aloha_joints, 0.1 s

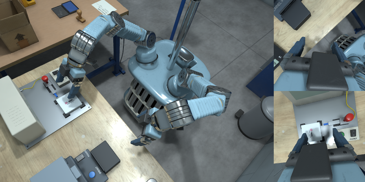R joints -12 46 46 45 -67 85 36, 677 -42 78, 54 0 -84, 0 -100 0, 88. L joints 41 34 81 56 -41 99 -35, 559 293 94, 27 -35 -90, -80 -60 0, 94. Torso joints 254. Camera 768 439 775, -39 -35 -85, -76 64 9
[0.720, 0.585, 1.415, 0.969, -0.716, 1.721, -0.618, 1.00, -0.211, 0.805, 0.810, 0.778, -1.178, 1.481, 0.629, 0.94, 0.254]

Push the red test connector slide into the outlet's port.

[0.721, 0.585, 1.415, 0.969, -0.716, 1.720, -0.619, 1.00, -0.109, 0.743, 0.815, 0.820, -1.145, 1.435, 0.559, 0.62, 0.254]
